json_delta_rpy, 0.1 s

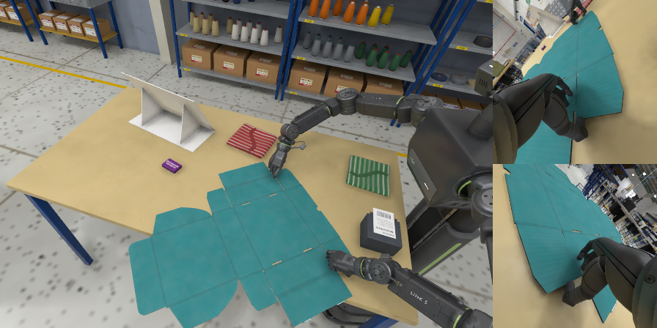R 565 -192 4, 4 7 -100, 41 91 8, 29, tips 11 11 91, 13 68 91, 5 37 63, -8 34 56, -18 33 50. L 372 223 3, 6 -6 -100, -76 64 -8, 29, tips 12 -11 91, 13 -68 91, 5 -36 63, -8 -34 56, -18 -33 50. Base. Camera 732 633 906, -2 -70 -72, -100 -4 7

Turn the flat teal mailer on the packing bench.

{"right": {"position": {"x": -14.0, "y": 1.8, "z": -0.1}, "rotation": {"roll": 0.0, "pitch": 0.1, "yaw": -1.0}, "grip": 0.33}, "left": {"position": {"x": 1.2, "y": 6.6, "z": -0.3}, "rotation": {"roll": 0.1, "pitch": 0.1, "yaw": -0.3}, "grip": 0.17}}
